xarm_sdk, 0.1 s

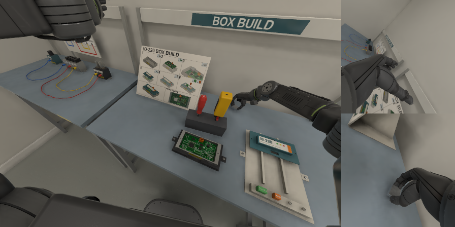R 679 -288 24, 1 0 -100, 80 60 1, 25, tips 12 20 104, 20 57 105, 5 58 105, -8 33 51, -17 33 46. L 544 244 483, 93 -37 -1, -37 -93 4, 81, tips 13 10 103, 18 -89 104, 3 -89 105, -11 -90 102, -24 -88 86. Base. Camera 132 13 498, 66 11 -74, 17 -99 0
right.set_servo_cartesian([678.7, -288.0, 24.3, 179.6, 0.2, 126.9])
right.set_gripper_position(265)
right.move_thumb(12.1, 19.7, 104.5)
right.move_index(20.2, 57.1, 105.4)
right.move_middle(5.0, 57.9, 105.1)
right.move_ring(-8.3, 33.3, 51.3)
right.move_little(-17.3, 32.8, 46.3)
left.set_servo_cartesian([543.7, 244.4, 483.1, 104.7, -87.8, 53.4])
left.set_gripper_position(850)
left.move_thumb(12.7, 10.3, 103.3)
left.move_index(17.7, -89.0, 104.3)
left.move_middle(3.3, -89.5, 105.3)
left.move_ring(-10.5, -90.1, 102.1)
left.move_little(-23.6, -87.9, 85.7)
base.move(0.0, 0.0, 0.0)

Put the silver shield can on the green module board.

right.set_servo_cartesian([662.9, -287.8, 53.6, 177.5, 3.1, 129.4])
right.set_gripper_position(111)
right.move_thumb(13.8, 37.9, 99.6)
right.move_index(18.9, 47.1, 102.8)
right.move_middle(4.6, 49.7, 102.3)
right.move_ring(-8.4, 33.4, 49.6)
right.move_little(-17.3, 32.9, 45.1)
left.set_servo_cartesian([543.8, 244.6, 483.1, 104.7, -87.8, 53.4])
